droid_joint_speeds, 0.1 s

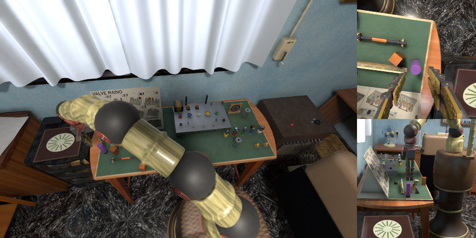R joints -46 46 17 60 0 57 42, 557 541 156, -1 0 -100, -7 100 0, 52. Torso joints 263. Base. Camera 49 182 958, 56 -14 -82, -23 -97 1

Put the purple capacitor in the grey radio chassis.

[-0.01, 0.02, 0.05, 0.03, 0.00, -0.11, 0.01, 0.60, 0.000, 0.000, 0.000, 0.00]
